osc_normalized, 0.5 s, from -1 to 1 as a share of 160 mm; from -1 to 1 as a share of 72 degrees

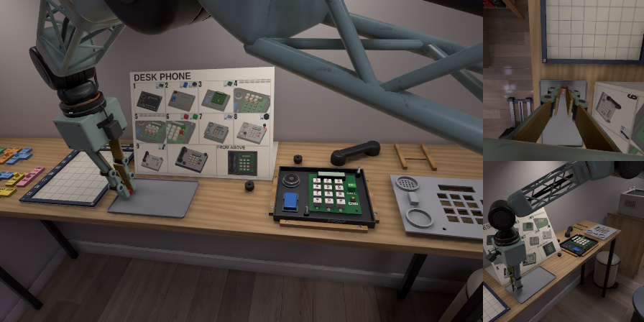R 949 -566 35, 0 0 -100, -13 -99 0, 14. Camera 480 -83 520, 21 -77 -61, -98 -18 -11

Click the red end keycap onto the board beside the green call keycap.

[-0.241, -0.005, 0.344, 0.004, 0.003, 0.007, 1.00]
